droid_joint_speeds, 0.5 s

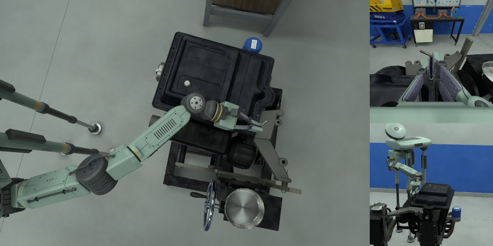R joints -64 110 -127 44 -123 57 89, 506 832 1026, 72 61 -32, 65 -76 0, 4. Torso joints 616. Camera 476 552 1885, -14 9 -99, 56 83 0

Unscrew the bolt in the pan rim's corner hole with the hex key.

[0.04, -0.07, 0.14, 0.03, -0.17, 0.05, 0.02, 1.00, 0.001]
